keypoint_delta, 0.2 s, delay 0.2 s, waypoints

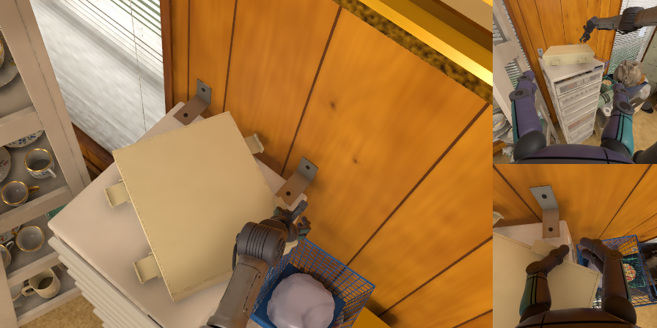R 186 947 382, 47 70 54, 76 0 -65, 12, tips 0 -12 96, 8 11 97, -8 12 97. L -466 871 178, 92 7 38, 37 14 -92, 83, tips 0 50 96, 8 -49 97, -8 -49 97. Camera 1032, 9 88 46, 100 -10 0

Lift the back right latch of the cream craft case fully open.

R491514491494502501501502495t500499500i500501500m500500500 L499501500
